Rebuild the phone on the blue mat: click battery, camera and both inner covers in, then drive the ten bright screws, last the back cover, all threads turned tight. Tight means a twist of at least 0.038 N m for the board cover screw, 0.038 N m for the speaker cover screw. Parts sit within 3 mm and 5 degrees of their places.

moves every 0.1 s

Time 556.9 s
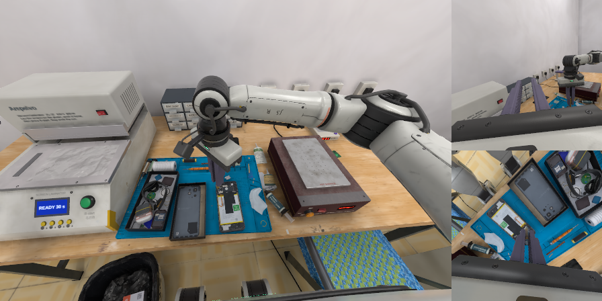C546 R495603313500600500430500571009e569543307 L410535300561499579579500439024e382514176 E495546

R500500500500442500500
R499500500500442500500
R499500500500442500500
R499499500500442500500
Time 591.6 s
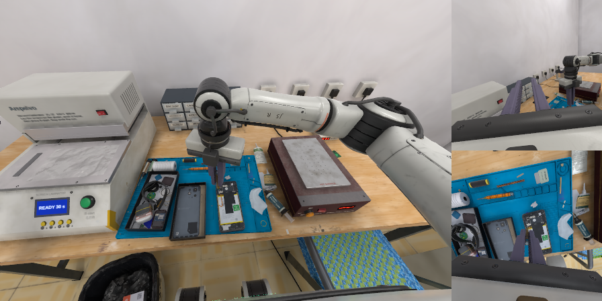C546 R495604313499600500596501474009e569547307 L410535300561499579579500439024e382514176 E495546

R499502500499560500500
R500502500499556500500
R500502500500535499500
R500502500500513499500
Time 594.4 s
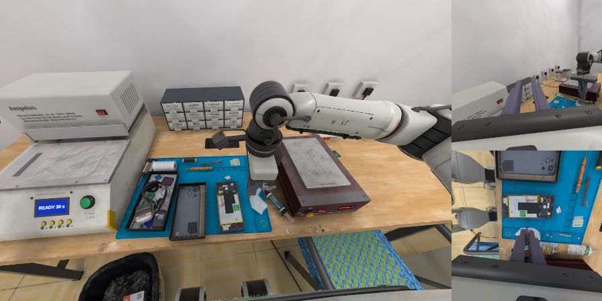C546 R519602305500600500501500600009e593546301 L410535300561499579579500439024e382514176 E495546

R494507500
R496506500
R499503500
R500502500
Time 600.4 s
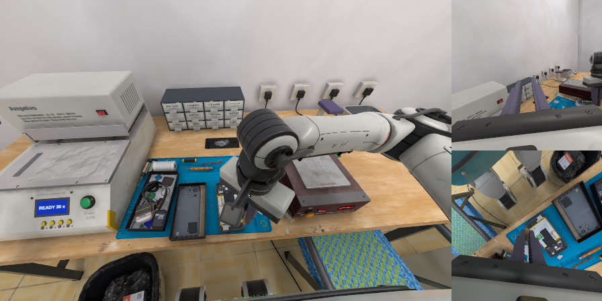C546 R514603286500600500430500572009e586549304 L410535300561499579579500439024e382514176 E495546

R500502500500559500500
R500502500500559500500
R500502499500559500500
R501502499500558500500
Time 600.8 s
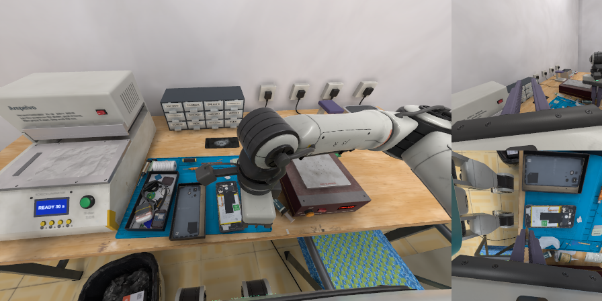C546 R514603286500600500512500599009e586547304 L410534300561499579579500439024e382514176 E495546

R500502499500558500500
R500502499500559500500
R500501499499559500500
R500501499499559500500
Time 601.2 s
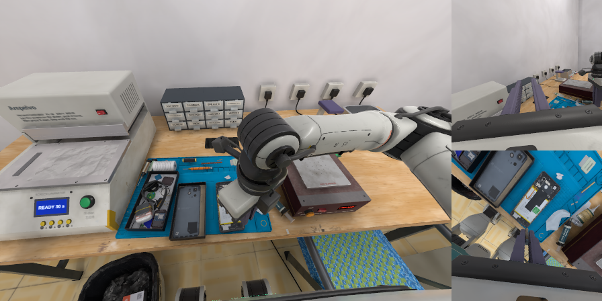C546 R514603286500600500585500553009e586548304 L410534300561499579579500439024e383514176 E495546

R500502500500559500500
R500501500500558500500
R500501499500558500500
R499501500500558500500
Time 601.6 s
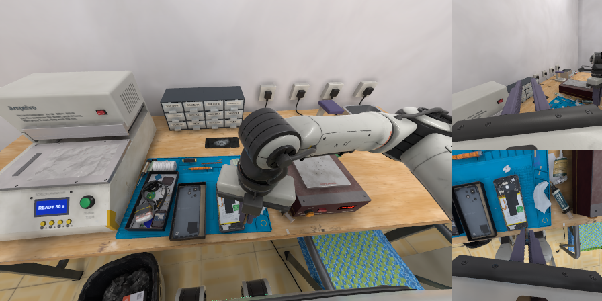C546 R514603286499600500594501467009e586548303 L410534300561499579579500439024e382514176 E495546

R499501500500554500500
R500501500499534500500
R500501500499512500500
hold
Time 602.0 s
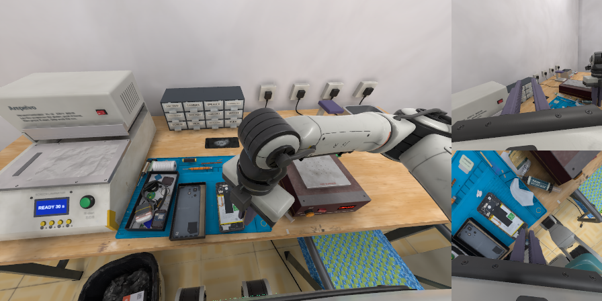C546 R513603286499600500565500424009e586549303 L410534300561499579579500439024e382514176 E495546

hold
R500500500
R499498499500495500500
R499498500500475500500
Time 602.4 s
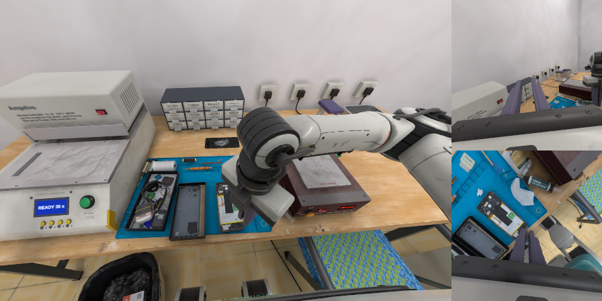C546 R513602286499600500571500429009e585549304 L410534300561499579579500439024e382514176 E495546

R500499500501453500500
R501500500501443500500
R501500500500442500500
R501500500500442500500
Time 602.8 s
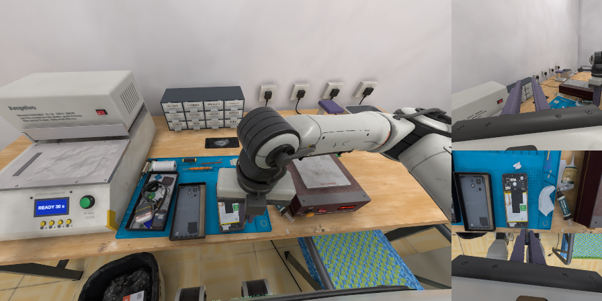C546 R513602286500600500600500495009e585549304 L410534300561499579579500439024e382514176 E495546

R500500500500442500500
R500500500500441500500
R500500500500441500500
R501500501500442500500e502495500
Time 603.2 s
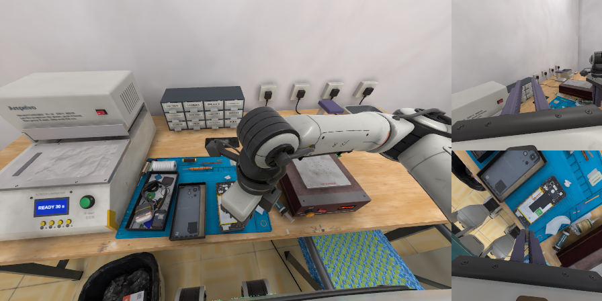C546 R514602286500600500566500575009e585549304 L410534300561499579579500439024e383514176 E495546

R501500501500442500500
R500500500500442500500
R499500500500442500500
R499500500500441500500
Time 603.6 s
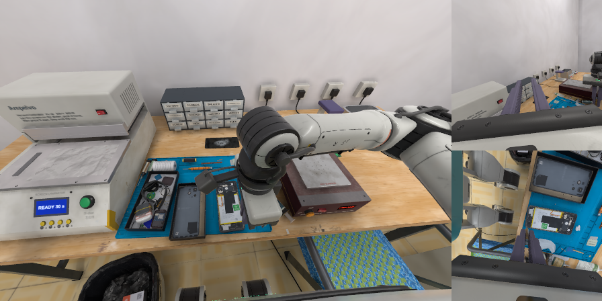C546 R514602286500600500473500596009e585548304 L410534300561499579579500439024e382514176 E495546

R500500501500441500500
R500500501500442500500
R500500500500442500500
R500500500500441500500
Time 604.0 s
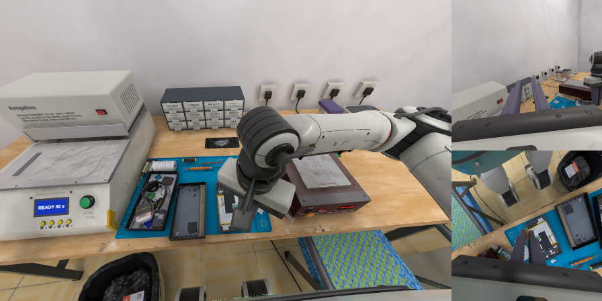C546 R514602286500600500413500550009e586548304 L410534300561499579579500439024e382514176 E495546

R500500500500441500500
R499500500500442500500
R499500500500442500500
R499500500500442500500
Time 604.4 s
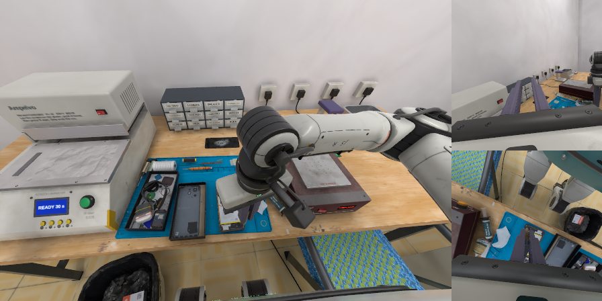C546 R513602286500600500407500463009e585548304 L410534300561499579579500439024e382514176 E495546

R500500499500446500500
R501501499501466500500
R501503500501492500500
R500503500500523500500
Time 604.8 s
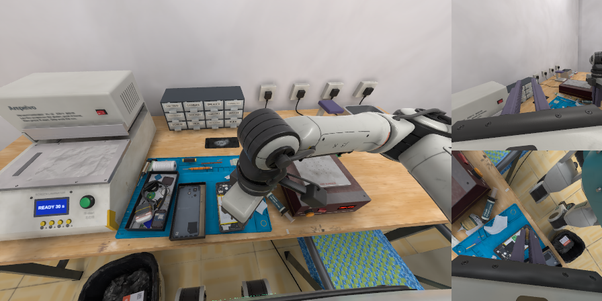C546 R513603286500600500432500426009e586549304 L410534300561499579579500439024e382514176 E495546

R500501501500547500500e500498500
R501502501500557500500
R501502500500559500500
R501502500499559500500
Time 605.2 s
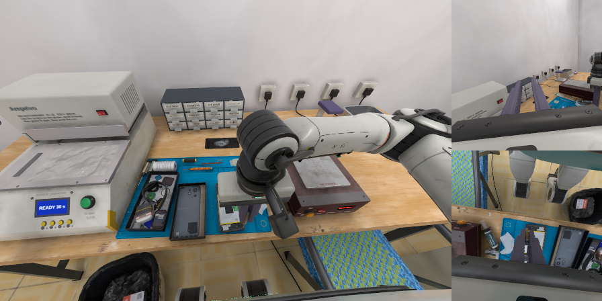C546 R514603286500600501400500502009e586549304 L410535300561499579579500439024e382514176 E495546

R500502500499559500500
R500502500500559500500e500494500
R500502499500559500500e504484501
R501502499500559500500
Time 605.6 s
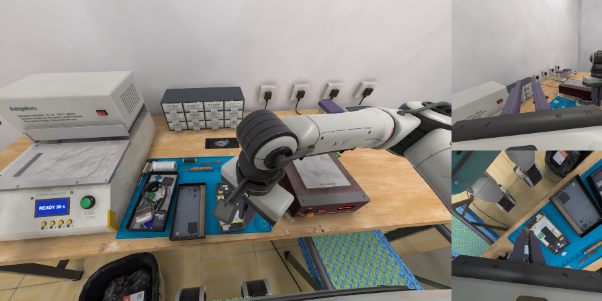C546 R514603286500600500439500579009e586545304 L410535300561499579579500439024e382514176 E495546

R501501499500559500500
R501502499500558500500
R500502500500558500500
R500501500500559500500
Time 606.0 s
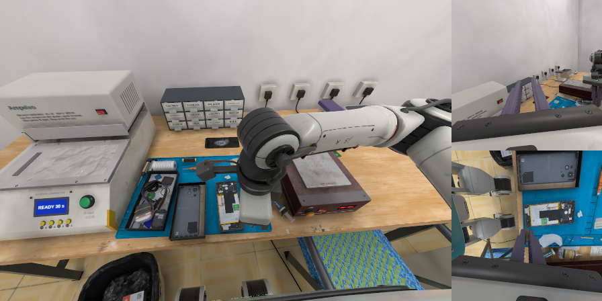C546 R514603286500600500523500597009e586544304 L410534300561499579579500439024e383514176 E495546

R500501500500559500500
R500501499500559500500
R500501499500559500500
R500501500500559500500
